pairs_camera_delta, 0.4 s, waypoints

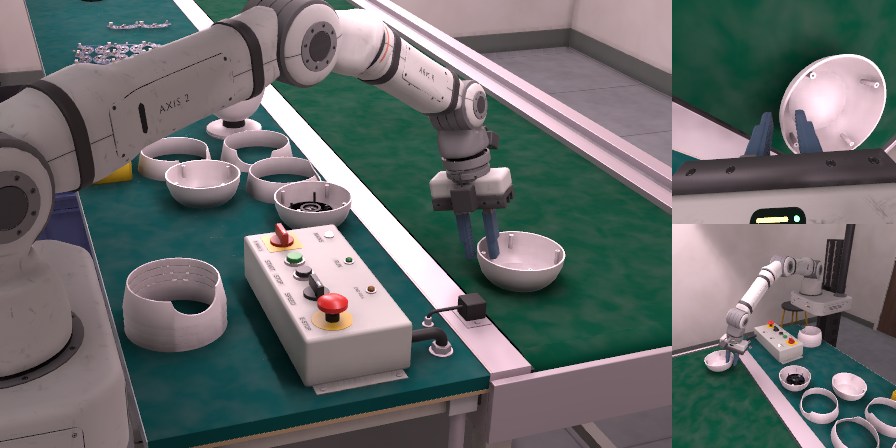R 218 39 1489, 20 92 32, 88 -3 -47, 26. Camera 1468, 1 -90 -43

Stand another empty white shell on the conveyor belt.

position x=-3 y=-10 z=-3
